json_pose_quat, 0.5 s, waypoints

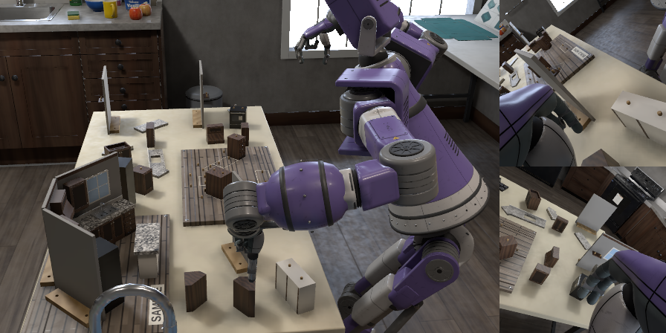R 348 -424 287, 1 0 -100, 98 18 1, 60, tips 15 9 124, 23 84 126, 7 84 125, -10 40 66. L 205 489 122, 0 0 -100, -34 94 0, 44, tips 15 -6 125, 15 -87 126, 6 -43 74, -10 -40 67. Base. Camera -148 1413 831, 33 -83 -44, -93 -37 1
{"right": {"position": [0.348, -0.424, 0.287], "rotation": [0.001, 0.642, 0.767, 0.002], "gripper": 0.060, "thumb": [0.015, 0.009, 0.124], "index": [0.023, 0.084, 0.126], "middle": [0.007, 0.084, 0.125], "ring": [-0.010, 0.040, 0.066]}, "left": {"position": [0.205, 0.489, 0.122], "rotation": [0.001, 0.175, -0.985, 0.001], "gripper": 0.044, "thumb": [0.015, -0.006, 0.125], "index": [0.015, -0.087, 0.126], "middle": [0.006, -0.043, 0.074], "ring": [-0.010, -0.040, 0.067]}, "base": [0.000, 0.000, 0.000]}

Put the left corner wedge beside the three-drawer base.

{"right": {"thumb": [0.015, 0.009, 0.125]}, "left": {"position": [0.204, 0.489, 0.094], "rotation": [-0.001, 0.175, -0.985, 0.000], "thumb": [0.014, -0.006, 0.124], "middle": [0.006, -0.044, 0.074]}}
